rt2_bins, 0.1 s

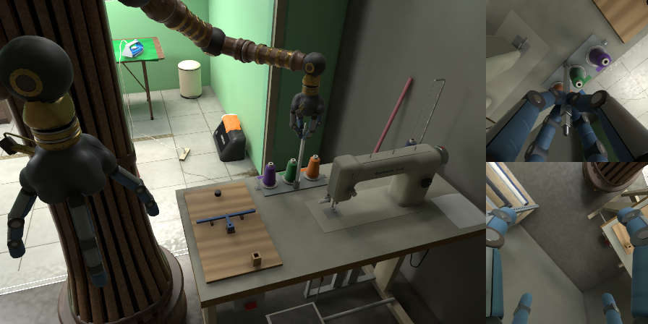R 678 -2 553, 0 0 -100, 0 100 0, 195, tips 0 -110 179, 109 0 179, 0 109 179, -109 0 179. L 233 791 284, 0 0 -100, -16 -99 0, 5, tips 0 10 178, 12 0 179, 0 -14 178, -12 -1 179. Base. Camera 1165 37 1010, -71 37 -60, 45 89 3

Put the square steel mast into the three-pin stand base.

0 128 128 128 128 128 128 0 128 128 128 128 128 128 128 128 128 128 128 128 128 128 123 128 128 128 255 128 128 128 128 128 128 128 128 128 128 128 128 128 128 128
